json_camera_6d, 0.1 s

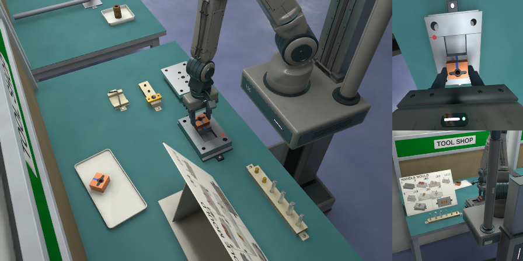R 16 -40 1206, 1 67 74, -88 36 -31, 50. Base. Camera 943, -1 -66 -75
{"arm": {"position": [0.016, -0.040, 1.206], "rotation": [0.468, 0.654, -0.594, -0.883, 0.355, -0.306], "gripper": 0.050}, "base": [0.000, 0.000, 0.000]}

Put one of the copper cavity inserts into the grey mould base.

{"arm": {"position": [0.016, -0.032, 1.215], "rotation": [0.469, 0.654, -0.594, -0.883, 0.355, -0.306], "gripper": 0.040}, "base": [0.000, 0.000, 0.000]}
